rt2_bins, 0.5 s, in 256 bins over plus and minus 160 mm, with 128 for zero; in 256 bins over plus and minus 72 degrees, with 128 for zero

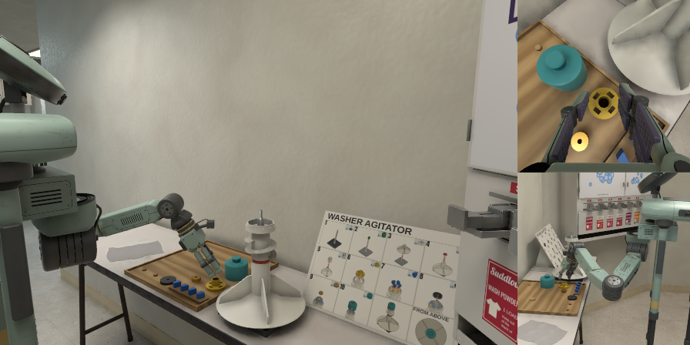R 651 1 825, 40 -37 -84, -68 -74 0, 46. Base. Camera 7 -867 1305, 69 71 -16, 72 -70 0

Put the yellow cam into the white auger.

0 128 128 101 128 128 128 210 128 128 128
